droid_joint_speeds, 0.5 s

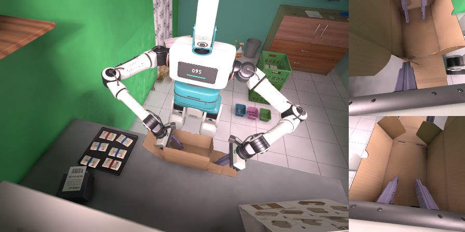R joints 91 32 -111 101 -71 40 -39, 430 11 19, -4 57 -82, 100 7 0, 50. L joints 51 61 -53 105 -87 73 -50, 462 207 52, 11 -50 -86, -99 -10 -7, 0. Torso joints 315. Base. Camera 906 124 878, -63 -20 -75, -32 95 2

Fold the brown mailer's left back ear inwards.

[0.00, 0.00, 0.00, 0.00, 0.00, 0.00, 0.00, 0.61, -0.07, -0.14, -0.07, 0.05, -0.11, -0.41, 0.07, 1.00, -0.002, 0.000, 0.000, 0.000]
